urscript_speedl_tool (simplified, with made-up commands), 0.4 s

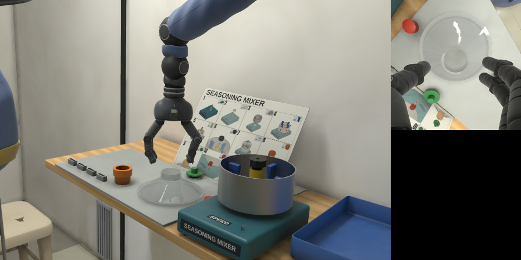R -51 393 1207, 0 100 0, -100 0 -1, 86, tips 0 -55 176, 15 54 178, -15 53 178. Base. Camera 523, 1 25 97, 100 -5 0

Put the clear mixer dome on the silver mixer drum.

speedl(in_tool([0.000, 0.000, 0.012, -0.01, 0.00, -0.01]), a=5)
rq_move(113)
set_thumb([0.000, 0.007, 0.000])
set_index([0.000, -0.005, 0.000])
set_middle([0.000, -0.005, 0.000])
set_base([0.000, 0.000, 0.000])
